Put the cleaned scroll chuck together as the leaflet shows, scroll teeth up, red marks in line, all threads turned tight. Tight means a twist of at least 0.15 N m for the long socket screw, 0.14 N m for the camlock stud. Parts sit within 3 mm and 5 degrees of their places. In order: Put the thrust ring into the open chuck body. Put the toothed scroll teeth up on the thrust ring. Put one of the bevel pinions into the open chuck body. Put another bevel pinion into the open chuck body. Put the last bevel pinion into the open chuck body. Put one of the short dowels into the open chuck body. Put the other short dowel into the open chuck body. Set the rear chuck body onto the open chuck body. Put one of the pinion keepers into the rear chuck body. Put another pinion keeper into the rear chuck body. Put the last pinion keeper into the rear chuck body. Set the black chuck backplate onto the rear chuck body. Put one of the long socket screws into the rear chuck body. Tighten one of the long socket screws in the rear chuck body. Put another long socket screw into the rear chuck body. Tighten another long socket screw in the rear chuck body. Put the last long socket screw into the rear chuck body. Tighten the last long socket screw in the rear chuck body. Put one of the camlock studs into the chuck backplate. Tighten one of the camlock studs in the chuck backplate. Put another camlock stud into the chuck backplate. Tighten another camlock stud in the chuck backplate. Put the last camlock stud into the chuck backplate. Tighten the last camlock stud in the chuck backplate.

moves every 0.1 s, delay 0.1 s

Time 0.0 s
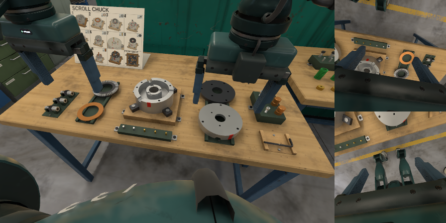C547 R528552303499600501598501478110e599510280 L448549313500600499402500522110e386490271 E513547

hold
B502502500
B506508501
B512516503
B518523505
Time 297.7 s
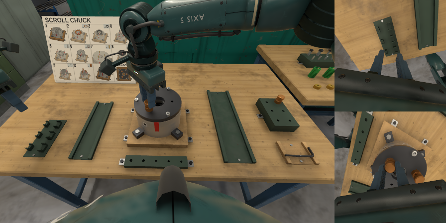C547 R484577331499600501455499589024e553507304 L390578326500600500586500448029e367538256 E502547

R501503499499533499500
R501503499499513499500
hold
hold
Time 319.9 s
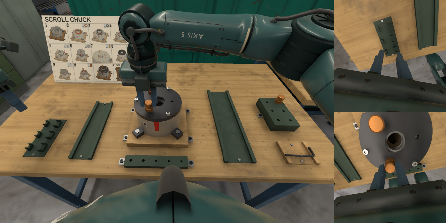C547 R484578331500600500597500475024e556524309 L390578326500600500586500448029e367537256 E502547

R501500500500557499500
R502500500500557499500
R502500500500558499500
R502500500500557499500
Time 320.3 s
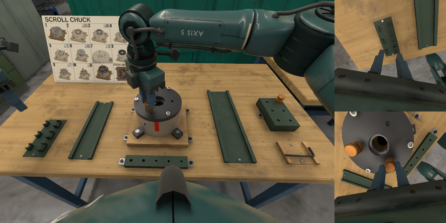C547 R484578331499600500546500411024e556522308 L390578326500600500586500448029e367537256 E502547

R502500500500558499500
R502500499500557499500
R502500499500557498500e498490498
R502500499499557498500
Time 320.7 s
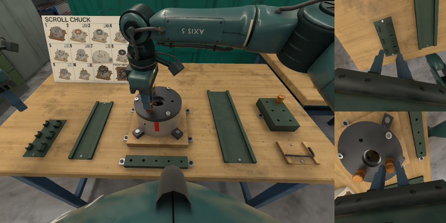C547 R484578331500600500455500411024e556520308 L390578326500600500586500448029e367537256 E502547

R502500499499557499500
R502500499500557499500
R502500498500556499500
R502500498500548499500
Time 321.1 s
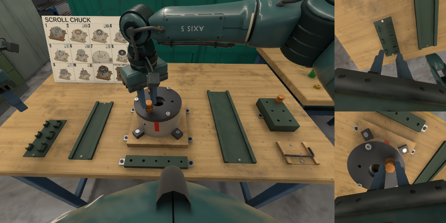C547 R484578331499600500404499471024e556517307 L390578326500600500586500448029e367537256 E502547

R502500498500540499500
R501500498499536499500
R501500498499533499500
R500500500500499500500
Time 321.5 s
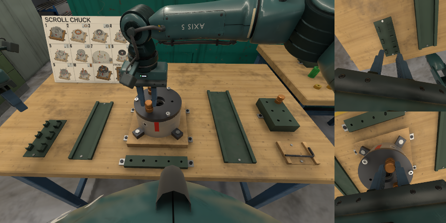C547 R484578331499600500401499516024e556515306 L390578326500600500586500448029e367537256 E502547

hold
hold
hold
hold
R500500500500509500500
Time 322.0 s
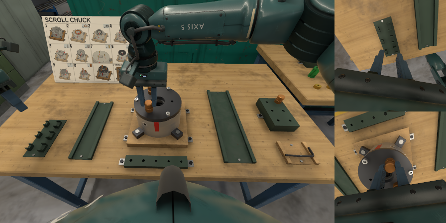C547 R484578331499600500400499505024e555516307 L390578326500600500586500448029e367537256 E502547

R500500500500520500500
R500500500500526500500
R500500500500527500500
R500500500500524500500
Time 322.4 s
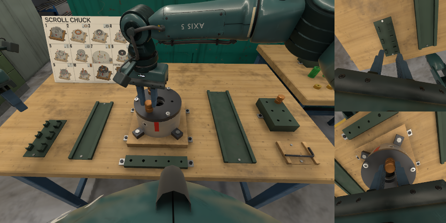C547 R484578331499600500405499531024e555514306 L390578326500600500586500448029e367537256 E502547

R500500500500519500500
R500500500500511500500
hold
hold
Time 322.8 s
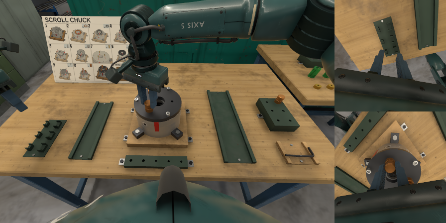C547 R484578331499600500414499551024e555514306 L390578326500600500586500448029e367537256 E502547

R500500500500501500512
hold
hold
hold
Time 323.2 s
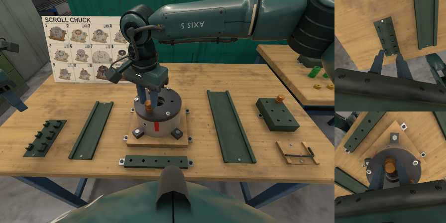C547 R484578331499600500414499551036e555514306 L390578326500600500586500448029e367537256 E502547

R500499500
R500493500
R501487500
R509484502500496500500
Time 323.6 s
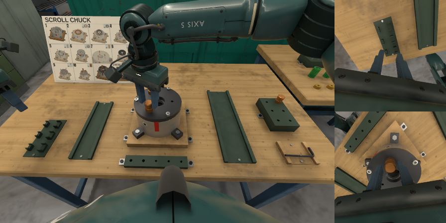C547 R485575331499600500414499551036e555512306 L390578326500600500586500448029e367537256 E502547

R519484505500490500500
R533488509500482500500
R546492512500476500500
R556497514500471500500
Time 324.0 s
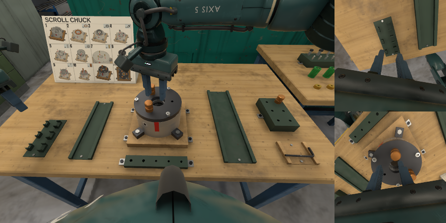C547 R498570334499600501404499529036e567511305 L390578326500600500586500448029e367537256 E502547

R560499515500468500500
R562502515500467500500
R562503515500467500500
R562505515500467500500
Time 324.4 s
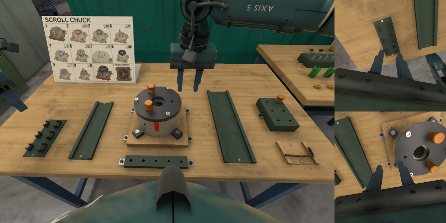C547 R523570341498600501401499483036e587515300 L390578326500600500586500448029e367537256 E502547

R563506516500467500500e536509483
R562507516500467500500
R561507515500467500500
R562508515500467499500
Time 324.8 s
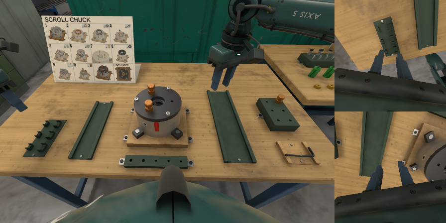C547 R547572347498600500417499444036e602520292 L390578326500600500586500448029e367537256 E502547

R562509516500467499500
R561510516500467500500
R561511515500467500500
R562512515500467500500
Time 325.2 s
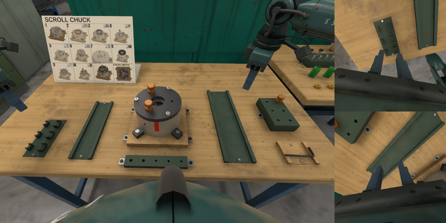C547 R573576353499600500452499412036e610525287 L390578326500600500586500448029e367537256 E502547

R561513515500467500500e506506495
R559514515501468500500
R557515514501469499500
R549517512501473499500
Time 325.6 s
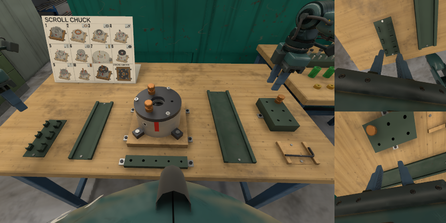C547 R602583360499600500503500400036e611529286 L390578326500600500586500448029e367537256 E502547

R539517510500478500500
R524515507500486500500
R512513505501493499500
R504512503501497499500
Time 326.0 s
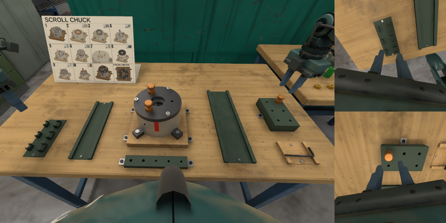C547 R614590363500600500525500403036e609532289 L390578326500600500586500448029e367537256 E502547

R500509501
R499505500
hold
hold
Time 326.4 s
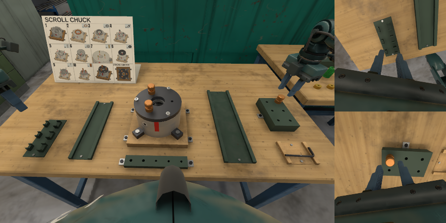C547 R614592364500600500526500403036e609533289 L390578326500600500586500448029e367537256 E502547

R500508501
R500515501
R499518500
R500516500
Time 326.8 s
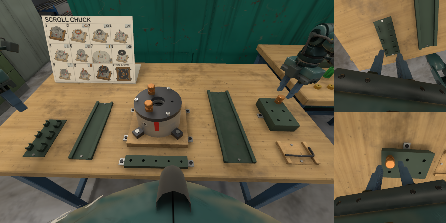C547 R614596364500600500526500403036e608536289 L390578326500600500586500448029e367537256 E502547

R500510500
hold
hold
hold
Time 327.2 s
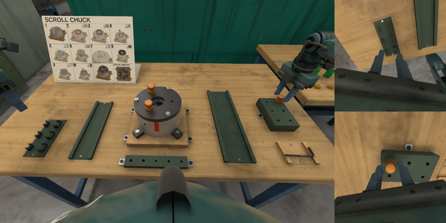C547 R614600364500600500526500403036e608537289 L390578326500600500586500448029e367537256 E502547

R500500500500500500464
hold
hold
hold
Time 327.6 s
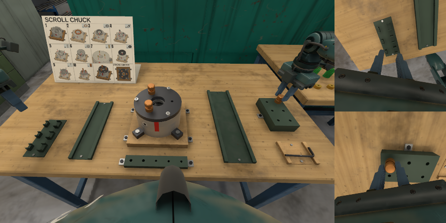C547 R614600364500600500526500403024e608537289 L390578326500600500586500448029e367537256 E502547

R500499500
R500493500
R498485500
R490477498500495500500
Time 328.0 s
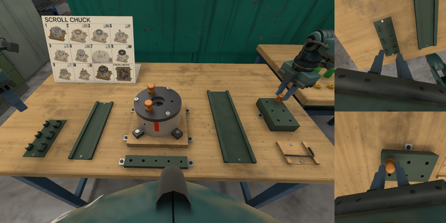C547 R613596364500600500527500404024e609536289 L390578326500600500586500448029e367537256 E502547

R478473496500488500500
R462473492500480500500
R449475489500474500500
R441479488500469500500e500487499
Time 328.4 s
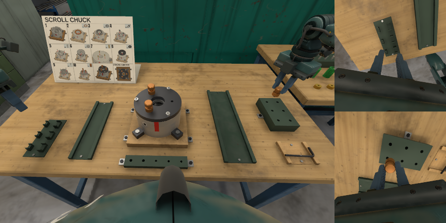C547 R596585360501600501555500417024e611530286 L390578326500600500586500448029e367537256 E502547

R437481488499467501500e495489503
R436484487499467501500e491490507
R436486487499467501500
R435488486499466500500
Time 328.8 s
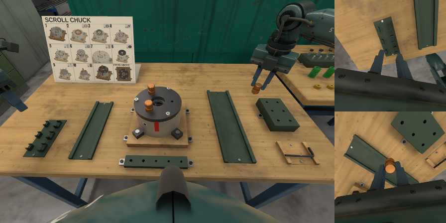C547 R573579355500600500585500447024e608526289 L390578326500600500586500448029e367537256 E502547

R434488487500466501500
R435489487500466501500
R435490487500466501500
R435490487500466500500e467491519
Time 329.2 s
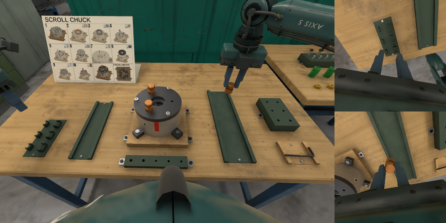C547 R545574349500600500600500496024e598524296 L390578326500600500586500448029e367537256 E502547

R436492487499467500500
R435492487499466500500
R437494487500468501500
R445496488500472501500
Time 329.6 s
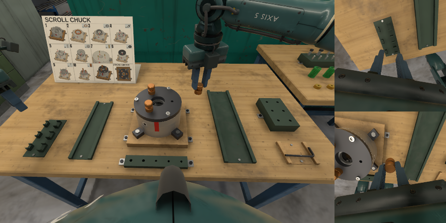C547 R517571344501600500590500543024e581521304 L390578326500600500586500448029e367537256 E502547

R455498491500476501500
R470501494500484500500
R482504496500491500500
R492507498500496501500
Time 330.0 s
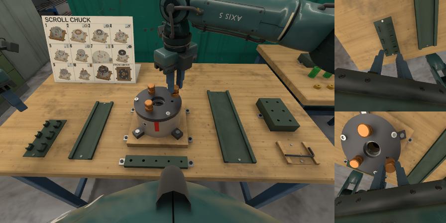C547 R503572341501600500575500566024e570522307 L390578326500600500586500448029e367537256 E502547

R498507500
R501505501
hold
hold
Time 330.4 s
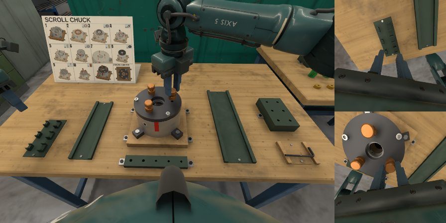C547 R503574341500600500575500566024e570523307 L390578326500600500586500448029e367537256 E502547

hold
R500500500
R500501500
R500503500
R500505500
R500506499
R500505499
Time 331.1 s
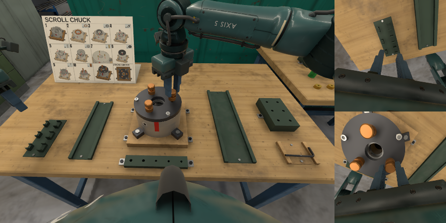C547 R502576341500600500575500566024e570524307 L390578326500600500586500448029e367537256 E502547

hold
hold
R500501500500509500500
R500501500500521500500
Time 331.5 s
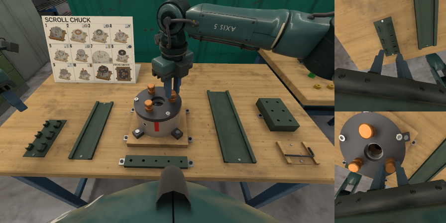C547 R503576341500600500578500562024e570524307 L390578326500600500586500448029e367537256 E502547

R500501500500537500500e500494499
R500501500500549499500
R500501500500554499500
R500501500500556500500
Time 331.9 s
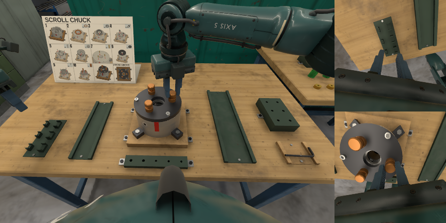C547 R503577341500600500599500513024e570522307 L390578326500600500586500448029e367537256 E502547

R500501500500557499500
R500501500500557499500
R500501500500556499500
R500501500500556499500e498493499
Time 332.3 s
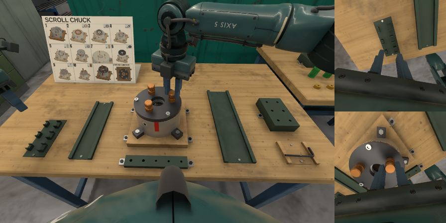C547 R502577341499600500569500428024e570521307 L390578326500600500586500448029e367537256 E502547

R500501500500556499500
R500501500500557499500
R500501500500556500500
R500501500500556500500e498491498
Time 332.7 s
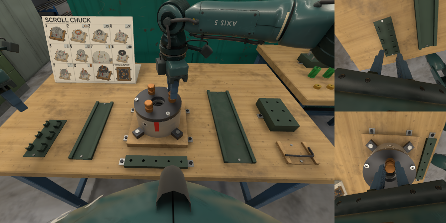C547 R502577341500600500495500400024e569518306 L390578326500600500586500448029e367537256 E502547

R500501500500557500500
R500501500500556500500
R500501500500556499500
R500502500500556499500
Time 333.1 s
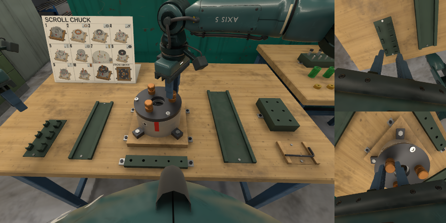C547 R502576341500600500423500437024e568514305 L390578326500600500586500448029e367537256 E502547

R500502500500556500500
R500502500500556500500e497489497
R500502500500556499500
R500502500500556499500
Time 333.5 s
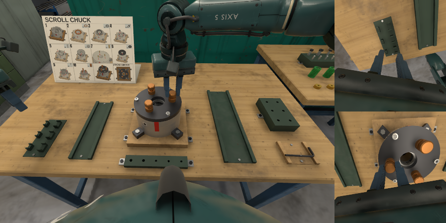C547 R502577341500600500401500513024e567510304 L390578326500600500586500448029e367537256 E502547

R500502500500556499500
R500502500500556499500
R500502500500556499500
R500502500500556499500
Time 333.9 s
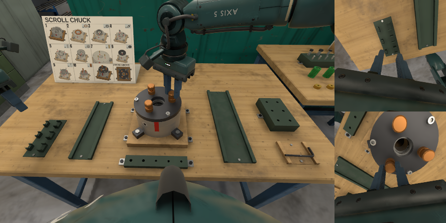C547 R502577341500600501434499575024e566506303 L390578326500600500586500448029e367537256 E502547

R500502500500556499500
R500502500499552499500
R500502500499533500500
R500502500500513500500
